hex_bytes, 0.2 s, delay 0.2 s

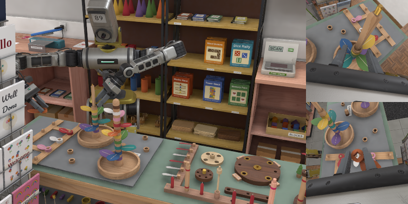R -518 725 1492, 70 69 -18, -25 0 -97, 30. L -267 724 1557, -67 69 -27, -38 0 93, 48. Base. Camera 1800, 0 42 91, 100 0 0

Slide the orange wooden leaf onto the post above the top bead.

99A7668389307F56D4FFF61C74C7448008008008FA800800800
